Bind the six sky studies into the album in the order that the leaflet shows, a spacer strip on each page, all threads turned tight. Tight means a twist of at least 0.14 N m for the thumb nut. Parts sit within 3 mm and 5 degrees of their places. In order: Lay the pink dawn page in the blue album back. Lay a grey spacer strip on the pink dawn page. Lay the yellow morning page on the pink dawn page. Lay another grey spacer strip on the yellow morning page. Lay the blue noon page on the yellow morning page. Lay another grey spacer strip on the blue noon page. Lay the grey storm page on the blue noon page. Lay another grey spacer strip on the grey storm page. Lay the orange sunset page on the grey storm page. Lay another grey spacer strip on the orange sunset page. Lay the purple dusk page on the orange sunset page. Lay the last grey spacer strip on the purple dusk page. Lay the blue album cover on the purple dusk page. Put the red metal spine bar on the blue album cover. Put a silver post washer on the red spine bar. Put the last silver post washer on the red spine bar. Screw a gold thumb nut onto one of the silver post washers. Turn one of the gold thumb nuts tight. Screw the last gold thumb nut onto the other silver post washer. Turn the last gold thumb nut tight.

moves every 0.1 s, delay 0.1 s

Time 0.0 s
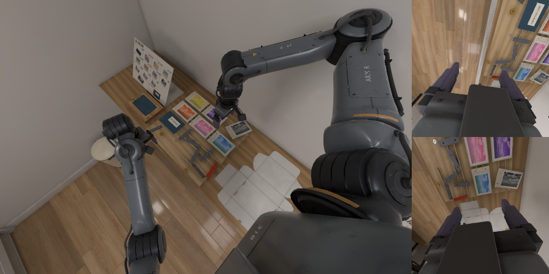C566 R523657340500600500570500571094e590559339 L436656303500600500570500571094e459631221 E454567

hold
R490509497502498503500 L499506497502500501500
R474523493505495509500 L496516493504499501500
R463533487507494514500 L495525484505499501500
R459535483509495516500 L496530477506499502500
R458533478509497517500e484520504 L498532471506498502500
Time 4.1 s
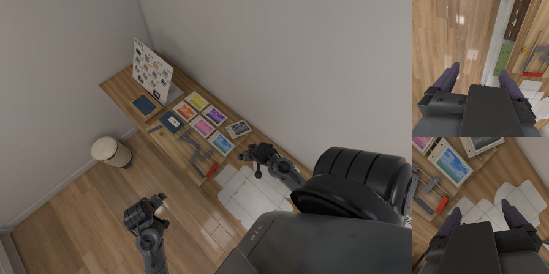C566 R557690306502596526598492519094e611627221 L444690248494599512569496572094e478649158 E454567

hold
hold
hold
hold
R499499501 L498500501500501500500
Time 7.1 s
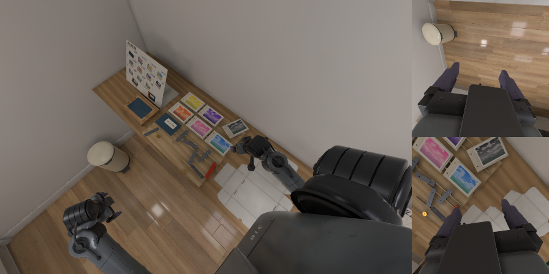C566 R548691315495594533598498520094e606639226 L397691246484598510566518427094e469655182 E454567

B509513457
B510515451
B511516446
B513517441
L500500500 B514518436
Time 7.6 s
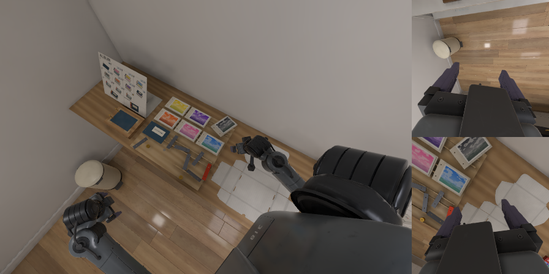C567 R547686319495594533598498518094e605635231 L395686253484598510565518426094e468650186 E454567

B515520432
B515521428
B516522425
B517522422
B517523420
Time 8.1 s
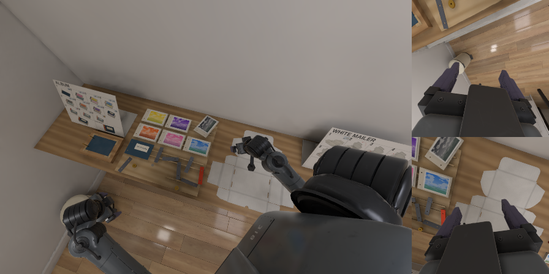C567 R547684316496594533599498516094e603632227 L393684253485598510564518425094e466648185 E454567

B517523419
B518524418
B518524417
B518524417
B518523418
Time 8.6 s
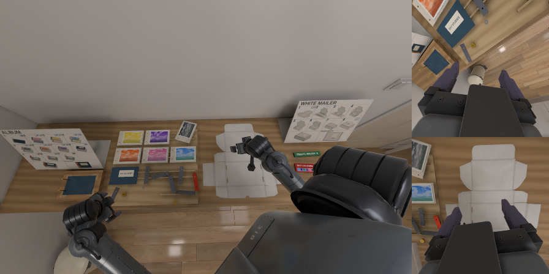C566 R548684315496594533599499517094e605633227 L395684251484598510564518426094e468648183 E454567

B517523420
B517523421
B517522424
B516521427
R500500501 B515520431
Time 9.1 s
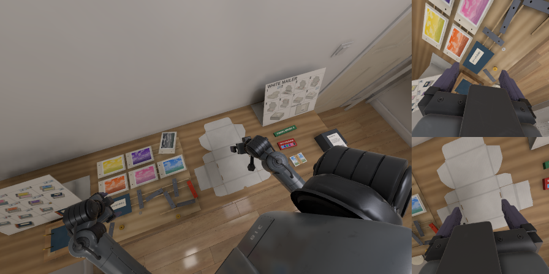C567 R543684318495594533598499520094e602632231 L392684250484598510566518427094e467647184 E454567

B513519435
B512517439
B512516444
B511515449
B509513455
